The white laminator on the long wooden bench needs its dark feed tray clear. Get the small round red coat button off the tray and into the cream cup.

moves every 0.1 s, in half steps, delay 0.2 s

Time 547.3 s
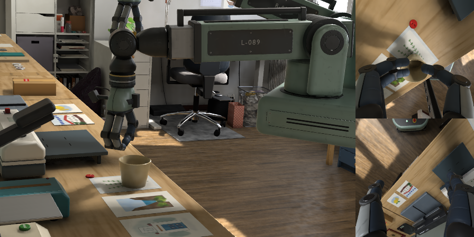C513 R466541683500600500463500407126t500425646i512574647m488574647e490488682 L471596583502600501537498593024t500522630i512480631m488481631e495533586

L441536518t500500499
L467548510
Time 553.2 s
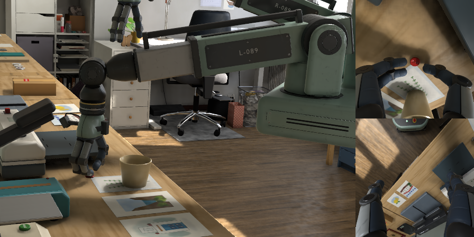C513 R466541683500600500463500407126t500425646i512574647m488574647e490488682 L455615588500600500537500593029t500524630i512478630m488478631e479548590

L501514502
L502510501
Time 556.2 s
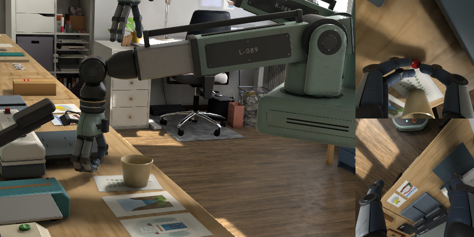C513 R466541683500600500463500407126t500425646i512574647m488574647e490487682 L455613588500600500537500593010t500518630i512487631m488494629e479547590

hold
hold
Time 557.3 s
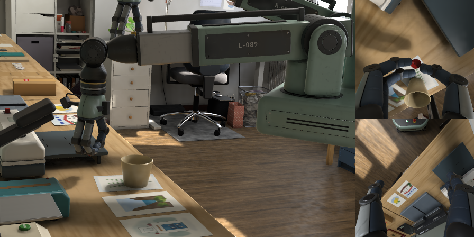C513 R466541683500600500463500407126t500425646i512574647m488574647e490488682 L455601588501600500537500593009t500518630i512487632m488495629e480537590

L609492465
L599512468499500496500
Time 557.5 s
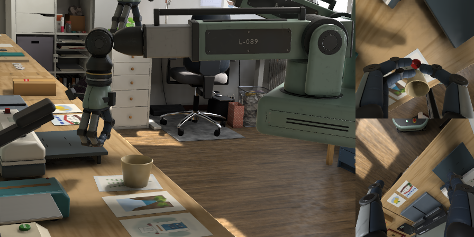C513 R466541683500600500463500407126t500425646i512574647m488574647e490488682 L460596586501600500537500593009t500518630i512487632m488495629e485533588

L582526475
L557536483499500496500
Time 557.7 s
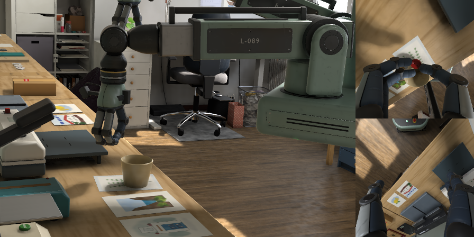C513 R466541683500600500463500407126t500425646i512574647m488574647e490488682 L469595583501600501537499593009t500518630i512487632m488495629e493532586

L533540490
L515534495501500498500
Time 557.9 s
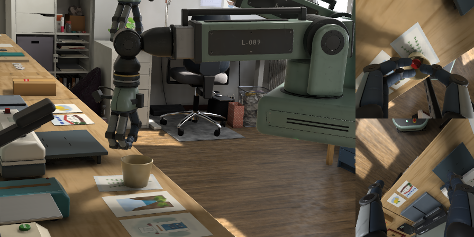C513 R466541683500600500463500407126t500425646i512574647m488574647e490488682 L475596581502600501537499593009t500518630i512487632m488495629e500534585

L506524498
L502514499
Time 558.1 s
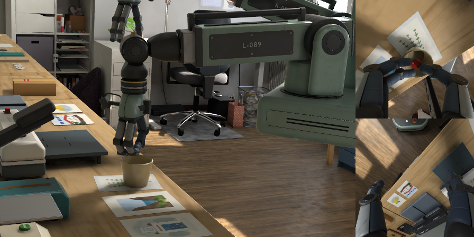C513 R466541683500600500463500407126t500425646i512574647m488574647e490488682 L480600579503600500537499593009t500518630i512487632m488495629e503536584

hold
hold
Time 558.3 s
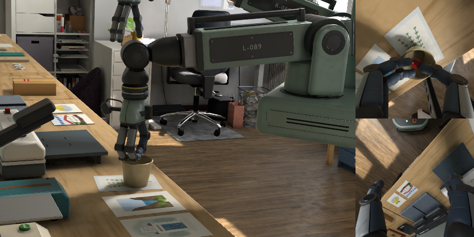C513 R466541683500600500463500407126t500425646i512574647m488574647e490488682 L481602579504600501537498593009t500518630i512487632m488495629e503538583

hold
L501498502t500497498i500504498
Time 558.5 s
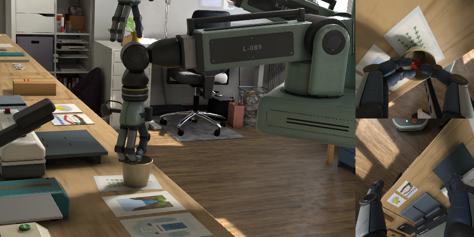C513 R466541683500600500463500407126t500425646i512574647m488574647e490487682 L481603579503600501537498593010t500518630i512487632m488495629e503538583

L501496502t500499499i500501499
L501492502t500501500i500499500m500499500
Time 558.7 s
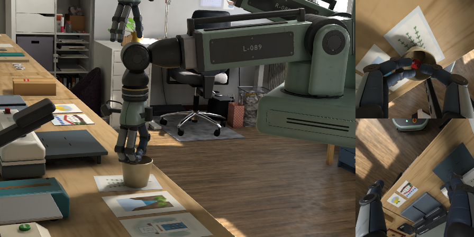C513 R466541683500600500463500407126t500425646i512574647m488574647e490488682 L481603579503600501537498593010t500518630i512487631m488495629e503538583

L501488502t500503500i500496500m500496500
L501478502t500506500i500494500m500494500
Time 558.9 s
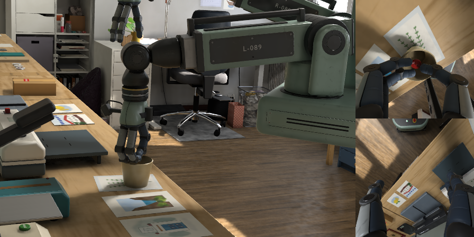C513 R466541683500600500463500407126t500425646i512574647m488574647e490488682 L481603579503600501537498593010t500518630i512487631m488495629e503538583

L501466502t500514500i500485500m500479501
L501444502499500498500t500511500i500486499
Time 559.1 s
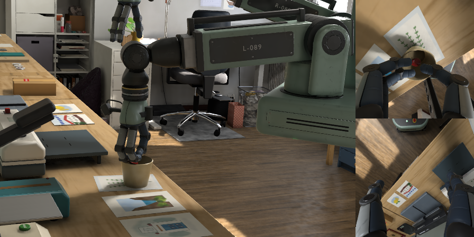C513 R466541683500600500463500407126t500425646i512574647m488574647e490488682 L481602579504600501537498593012t500519630i512486631m488494629e503538583

L503424503m500484501
L503408503t500502500
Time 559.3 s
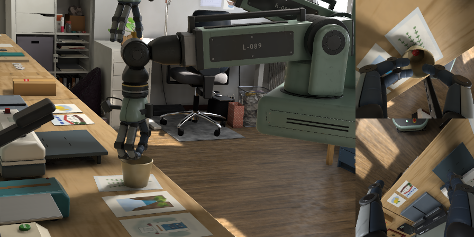C513 R466541683500600500463500407126t500425646i512574647m488574647e490488682 L481601579504600501537498593019t500523630i512483631m488490629e503536583

L505402503i500498500m500496500
L503406503t500499500
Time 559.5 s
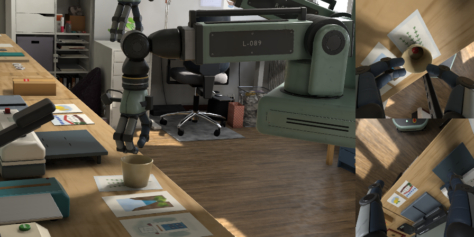C513 R466541683500600500463500407126t500425646i512574647m488574647e490488682 L481595579504600501537498593041t500531630i512472630m488474630e503532584

L503416503501500498500t500499499
L503436503
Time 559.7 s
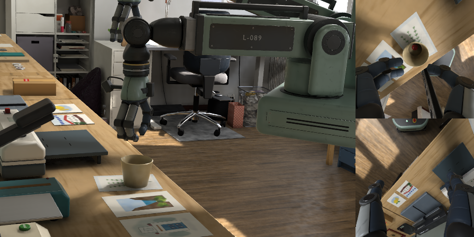C513 R466541683500600500463500407126t500425646i512574647m488574647e490488682 L481587579504600501537498593043t500532630i512471630m488471631e504526584

L502456501
L502476499
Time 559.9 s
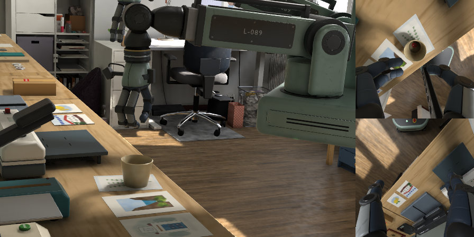C513 R466541683500600500463500407126t500425646i512574647m488574647e490488682 L482580580504600501537498593043t500531630i512470630m488471631e504521584

L500488500
hold
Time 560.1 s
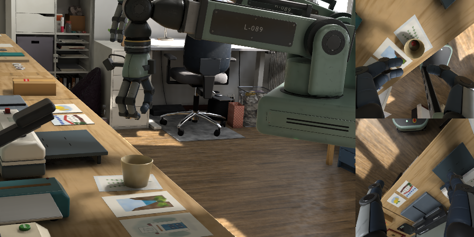C513 R466541683500600500463500407126t500425646i512574647m488574647e490488682 L482576580505600501537497593043t500531629i512470630m488470631e503517584

hold
hold
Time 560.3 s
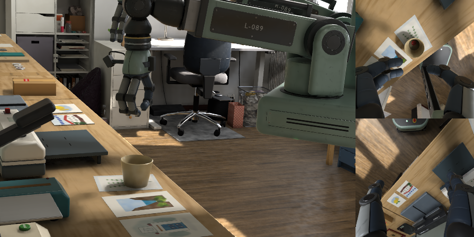C513 R466541683500600500463500407126t500425646i512574647m488574647e490488682 L482574580505600501537497593043t500531629i512470630m488470631e503516584

hold
hold
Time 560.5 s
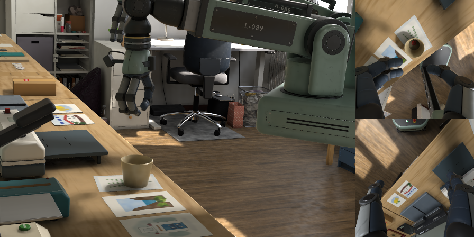C513 R466541683500600500463500407126t500425646i512574647m488574647e490488682 L482574580505600501537497593043t500531629i512470630m488470631e503516584

hold
hold
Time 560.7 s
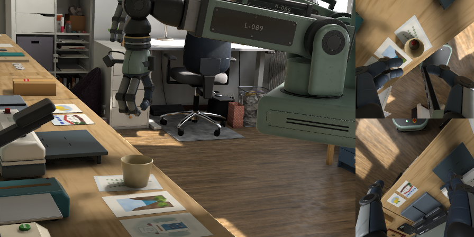C513 R466541683500600500463500407126t500425646i512574647m488574647e490488682 L482574580505600501537497593043t500531629i512470630m488470631e503516584

hold
hold
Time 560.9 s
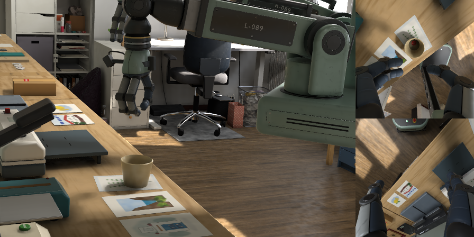C513 R466541683500600500463500407126t500425646i512574647m488574647e490488682 L482574580505600501537497593043t500531629i512470630m488470631e503516584

hold
hold
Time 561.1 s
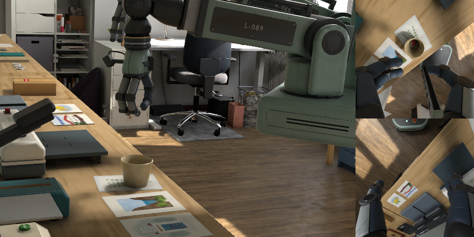C513 R466541683500600500463500407126t500425646i512574647m488574647e490488682 L482574580505600501537497593043t500531629i512470630m488470631e503516584

done
